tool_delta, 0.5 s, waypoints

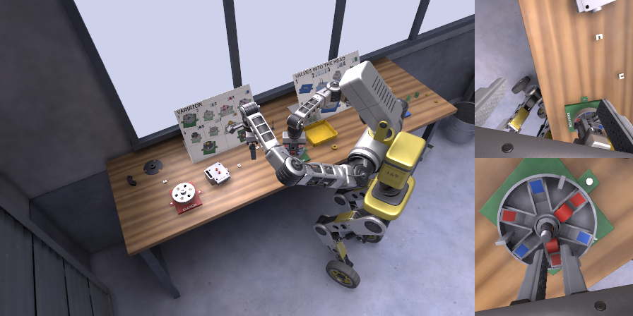R 166 1303 1107, 0 100 0, 100 0 -10, 18. L -32 1086 961, 0 100 0, -1 0 100, 110. Base. Camera 1371, -7 77 64, 100 9 0

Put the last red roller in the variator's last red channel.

R529525444499500497503 L500500500 B500500500
